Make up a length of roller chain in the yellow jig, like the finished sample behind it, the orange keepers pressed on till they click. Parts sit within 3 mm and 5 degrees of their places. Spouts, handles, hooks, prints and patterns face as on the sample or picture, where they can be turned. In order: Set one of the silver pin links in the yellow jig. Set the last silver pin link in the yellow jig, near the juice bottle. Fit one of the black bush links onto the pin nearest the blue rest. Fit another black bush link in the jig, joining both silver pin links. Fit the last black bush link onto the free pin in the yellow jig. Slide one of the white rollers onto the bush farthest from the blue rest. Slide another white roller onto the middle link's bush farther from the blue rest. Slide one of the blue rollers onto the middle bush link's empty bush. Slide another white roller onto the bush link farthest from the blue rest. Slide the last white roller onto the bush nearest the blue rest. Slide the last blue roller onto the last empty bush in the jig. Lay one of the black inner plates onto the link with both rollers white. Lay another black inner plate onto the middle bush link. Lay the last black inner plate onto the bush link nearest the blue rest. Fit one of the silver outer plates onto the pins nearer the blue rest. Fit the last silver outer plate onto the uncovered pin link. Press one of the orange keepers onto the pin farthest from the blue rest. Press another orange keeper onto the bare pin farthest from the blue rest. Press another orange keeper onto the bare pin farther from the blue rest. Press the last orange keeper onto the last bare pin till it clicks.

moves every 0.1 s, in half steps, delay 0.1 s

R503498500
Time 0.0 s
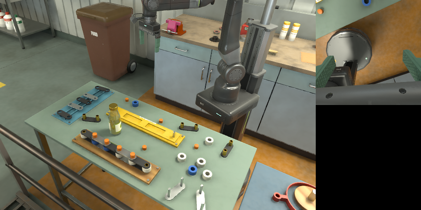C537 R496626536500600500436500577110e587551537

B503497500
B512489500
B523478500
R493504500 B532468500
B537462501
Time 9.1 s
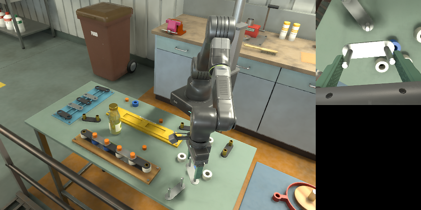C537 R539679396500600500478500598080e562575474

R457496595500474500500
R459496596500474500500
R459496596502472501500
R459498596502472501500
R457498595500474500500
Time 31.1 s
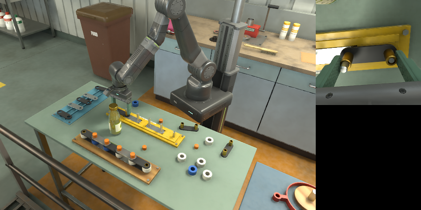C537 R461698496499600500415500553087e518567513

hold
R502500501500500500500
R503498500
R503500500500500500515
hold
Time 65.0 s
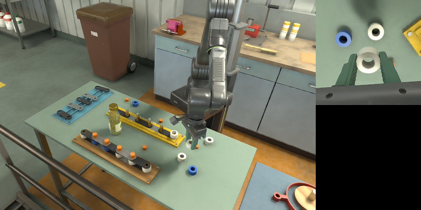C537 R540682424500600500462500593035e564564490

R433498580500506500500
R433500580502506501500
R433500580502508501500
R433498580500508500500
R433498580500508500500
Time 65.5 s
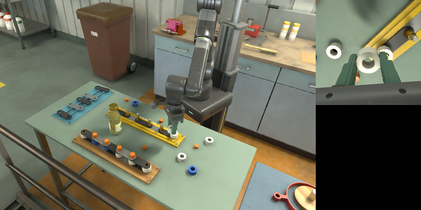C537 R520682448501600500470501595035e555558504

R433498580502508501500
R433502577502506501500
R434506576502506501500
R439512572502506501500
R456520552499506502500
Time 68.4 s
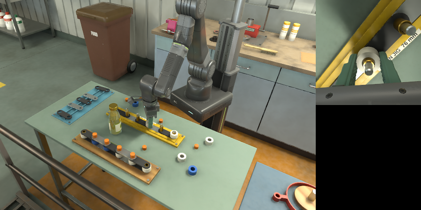C537 R498700473500600500478500597035e538563501

R500500503498500499516
hold
hold
hold
R500494500
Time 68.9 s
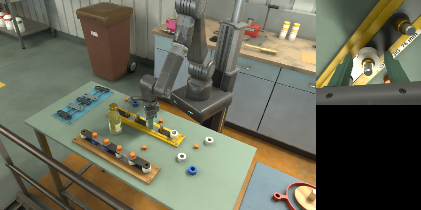C537 R498700473500600500478500597051e538563501

R502478501
R503458500
R509434492
R517422477
R537442453
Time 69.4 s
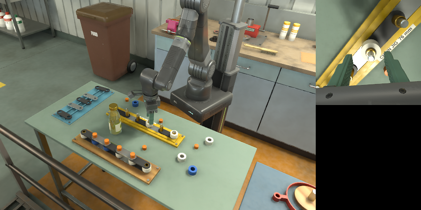C537 R499689471500600499478501597051e543559507

R553470428
R562488416
R563494415500500500500
R562498416
R562500416
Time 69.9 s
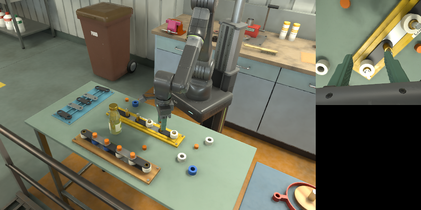C537 R514683451500600500478500597051e552558505

R562500416
R563500415
R562500416
R560502415
R559510417
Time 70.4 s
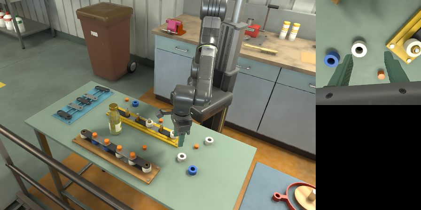C537 R533683425500600500478500597051e560564490

R558522421
R549544434
R538562448
R521562471
R510548490
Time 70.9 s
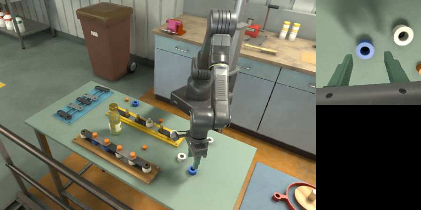C537 R545694408500600500478500597051e564573476

R502524501
hold
hold
R500498503
R500500503
R500512503
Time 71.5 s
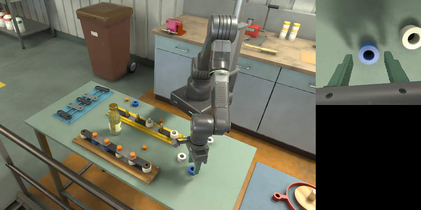C537 R545699408500600500478500597051e565577472

R500524503
R500530503
R500526503
R500512503
R499502502
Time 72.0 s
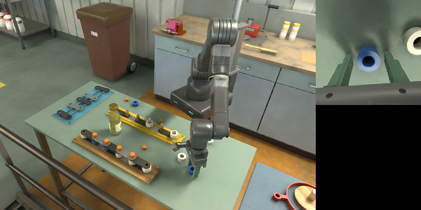C537 R545706408500600500478500597051e564580469

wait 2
R500498503500500500460
R500498503500500500460
R500498503500500500460
hold
R500498503500500500465
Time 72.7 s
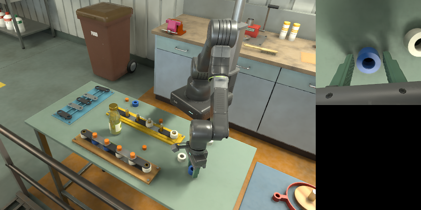C537 R545706408500600500478500597035e564580469

hold
R500494503
R500478503
R498458506
R491432513
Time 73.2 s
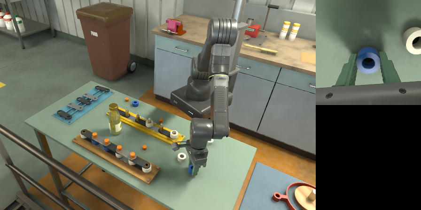C537 R545703408500600500478500597035e564579470

R482414524
R466416542
R453432560
R442456572
R437476578
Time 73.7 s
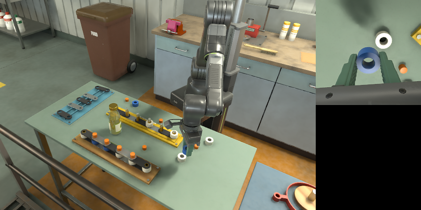C537 R535683420500600500478500597035e560566488

R435490581
R434496583
R433500585
R433500585
R434498583
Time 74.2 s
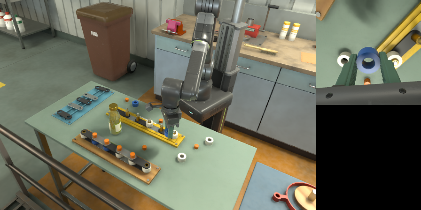C537 R516682443501600500478500597035e553560500

R434498583
R434498583
R434500583
R434500583
R434500583
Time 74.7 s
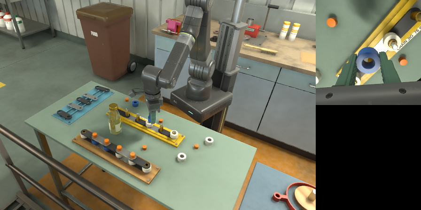C537 R500682463501600500478500597035e547558508

R436506580
R440512575
R456520557
R474524535
R489516514
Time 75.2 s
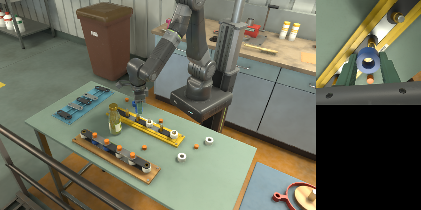C537 R484686482501600500478500597035e537559513

hold
hold
hold
R502504501
R502510501
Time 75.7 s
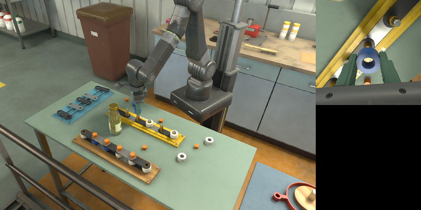C537 R484687482500600500478500597035e537559513

R503514500
R503516500
R500526500
R500534503
R502540501
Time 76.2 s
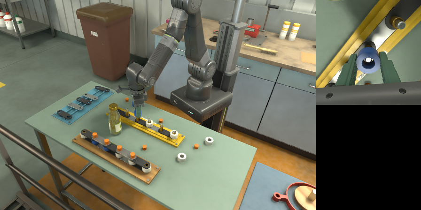C537 R484693482500600500478500597035e534561510

R502538501
R502528501
R502514501
R502504501
hold
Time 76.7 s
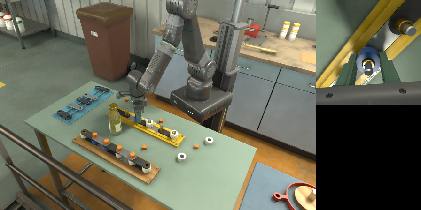C537 R484700482500600500478500597035e529564505

hold
R502500501500500500517
hold
hold
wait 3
R502488501
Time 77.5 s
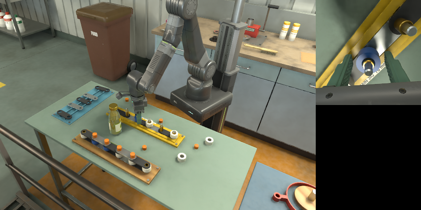C537 R484700482500600500478500597052e529565505

R502468501
R504446498
R510426490
R527430470
R551454448
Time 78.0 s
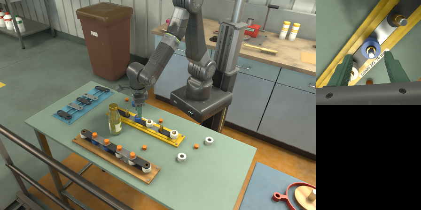C537 R486686479500600500478500597052e539559512

R567478430
R569490424
R569496424
R570500425
R570500425
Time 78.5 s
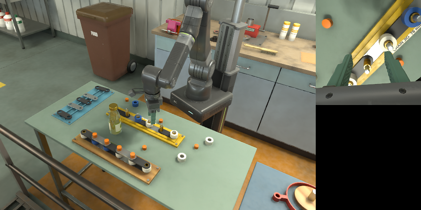C537 R503683461500600501478499597052e547558508

R570500425
R570500425
R569500424
R567506425
R568516428
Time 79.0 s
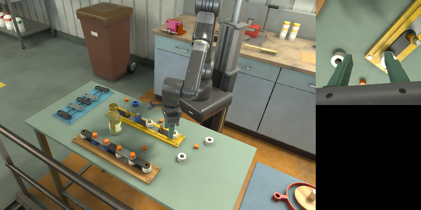C537 R522683439500600501478499597052e555560499

R560536435
R549556447
R532562467
R516554485
R505536496
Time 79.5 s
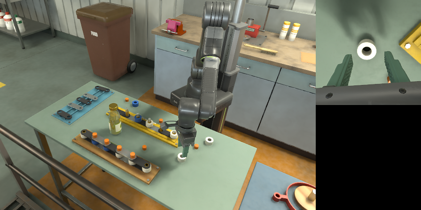C537 R535697425500600501478499597052e560570482

R500514503
R499500504499500502500
hold
hold
R499514502
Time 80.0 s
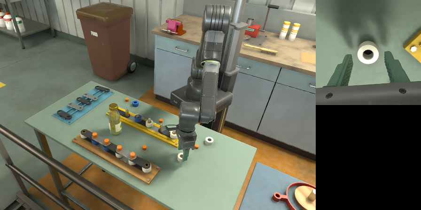C537 R535699425500600500478500597052e560571480

R499528502
R499530502
R500524503
R500512503
hold
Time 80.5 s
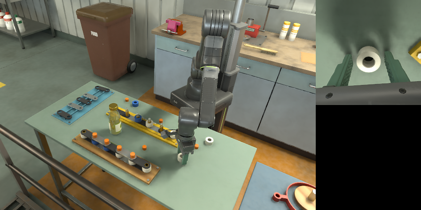C537 R535706425500600500478500597052e559574476

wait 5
R499498504
hold
hold
hold
R499500502498500499460
R499500502498500499460
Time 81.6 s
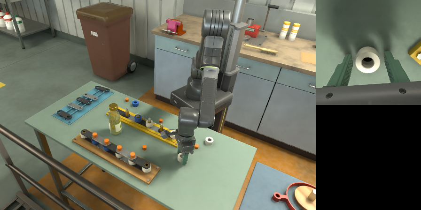C537 R535706425500600500478500597052e559574476

R500498503500500500460
R502498501500500500460
R502498501500500500490
R500498503500500500490
R499488504500500500490
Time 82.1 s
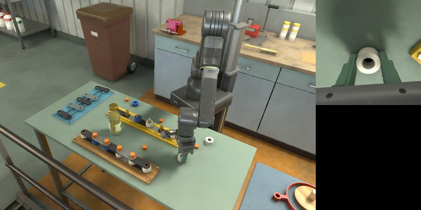C537 R535706425500600500478500597035e559574476

R499472504
R496450509
R491426516
R485418531
R474424548
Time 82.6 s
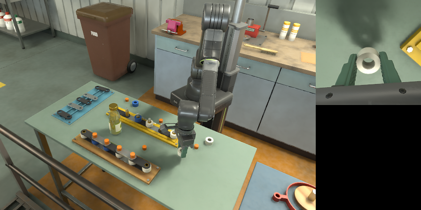C537 R534696426500600500478500597035e559568484

R465440564
R459460576
R456480584
R453494587
R452502586
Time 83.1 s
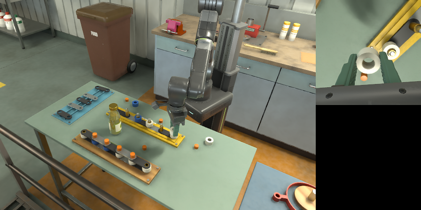C537 R524682444500600500478500597035e557559502

R454508583
R462516569
R476524547
R488520523
R496508509
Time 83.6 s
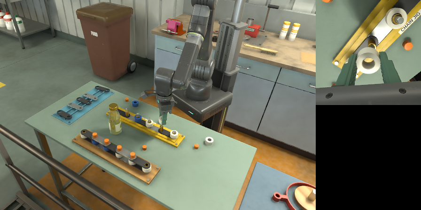C537 R514685463500600500478500598035e552556509

hold
hold
R502500501
hold
R502502501
R500508500
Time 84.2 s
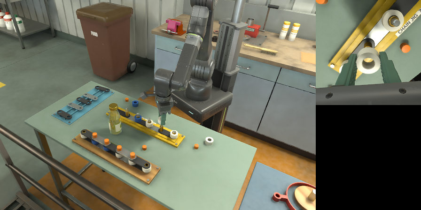C537 R513687464500600500478500597035e552557508

R500514500
R499516502
R500520503
R500530503
R500538500
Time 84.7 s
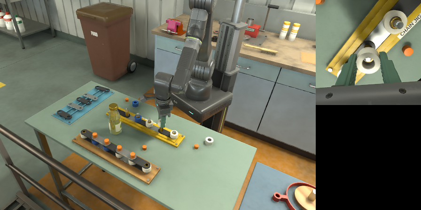C537 R513692464500600500478500598035e550558505

R502540501
R502534501
R500522503
R499510502
hold
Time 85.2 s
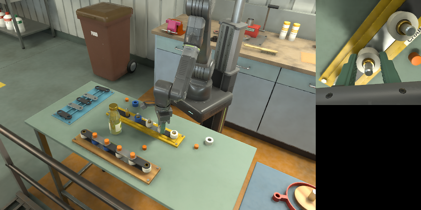C537 R513700464500600500478500597035e547562498

hold
R502500501500500500516
hold
hold
hold
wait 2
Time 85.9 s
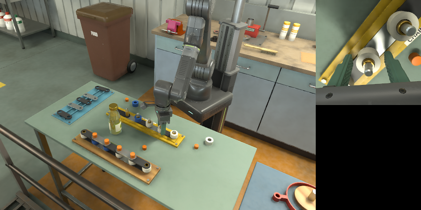C537 R513700464500600500478500597051e547562498

R500496503
R500478503
R502456501
R514434498
R531424495
